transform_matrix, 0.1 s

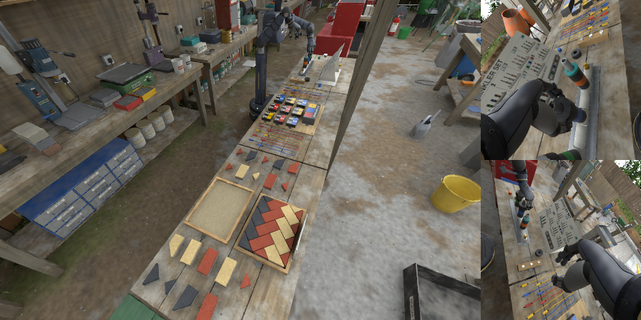R 372 -480 423, 0 1 -100, 71 71 0, 27, tips 15 26 124, 23 68 126, 7 68 125, -10 40 66, -21 39 59. L 438 -3 158, -1 1 -100, -61 79 1, 47, tips 16 -15 124, 24 -76 125, 6 -77 125, -10 -40 61, -21 -39 55. Base. Camera 864 -2421 959, -34 60 -72, 89 45 -5
right matrix: -0.707 0.707 -0.003 0.372 0.707 0.707 0.008 -0.480 0.008 0.004 -1.000 0.423; gripper: 0.027; thumb: 0.015 0.026 0.124; index: 0.023 0.068 0.126; middle: 0.007 0.068 0.125; ring: -0.010 0.040 0.066; little: -0.021 0.039 0.059
left matrix: -0.795 -0.607 -0.007 0.438 -0.607 0.795 0.006 -0.003 0.002 0.009 -1.000 0.158; gripper: 0.047; thumb: 0.016 -0.015 0.124; index: 0.024 -0.076 0.125; middle: 0.006 -0.077 0.125; ring: -0.010 -0.040 0.061; little: -0.021 -0.039 0.055
base: 0.000 0.000 0.000

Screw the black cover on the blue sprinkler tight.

right matrix: -0.707 0.707 -0.003 0.372 0.707 0.707 0.007 -0.480 0.007 0.003 -1.000 0.423; ring: -0.010 0.040 0.065
left matrix: -0.970 -0.243 -0.010 0.439 -0.244 0.970 0.003 -0.002 0.009 0.006 -1.000 0.158; gripper: 0.032; thumb: 0.016 -0.032 0.121; index: 0.023 -0.066 0.123; middle: 0.006 -0.067 0.123; ring: -0.010 -0.040 0.058; little: -0.021 -0.040 0.053
